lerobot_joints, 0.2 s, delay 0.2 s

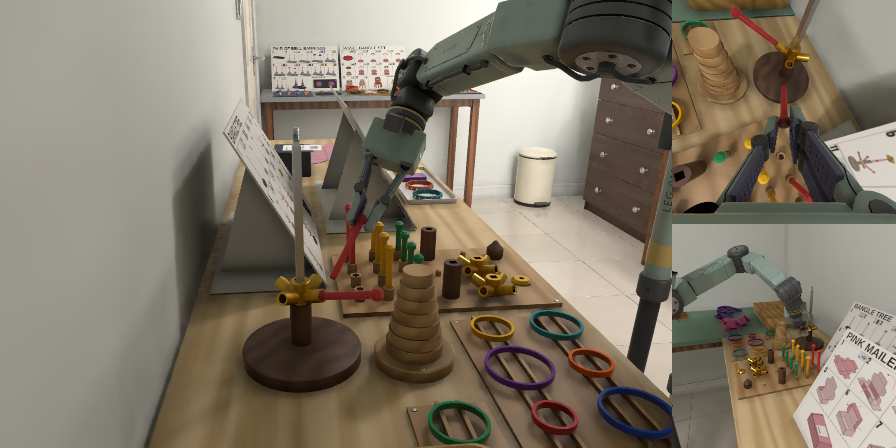R joints 3 114 97 111 101 98 -150, 613 -359 136, 62 15 -77, 52 -82 25, 14. Torso joints 613. Base. Camera 1105 224 399, -57 -75 -34, -80 60 0
{"j1.pos": 3.5, "j2.pos": 114.2, "j3.pos": 97.3, "j4.pos": 111.2, "j5.pos": 101.4, "j6.pos": 98.3, "j7.pos": -149.6, "grip.pos": 12, "t1.pos": 612.9, "forward.pos": 0.0, "left.pos": 0.0, "turn_left.pos": 0.0}

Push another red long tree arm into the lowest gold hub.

{"j1.pos": 7.6, "j2.pos": 116.8, "j3.pos": 106.1, "j4.pos": 116.3, "j5.pos": 111.1, "j6.pos": 102.0, "j7.pos": -151.7, "grip.pos": 0, "t1.pos": 612.9, "forward.pos": 0.0, "left.pos": 0.0, "turn_left.pos": 0.0}
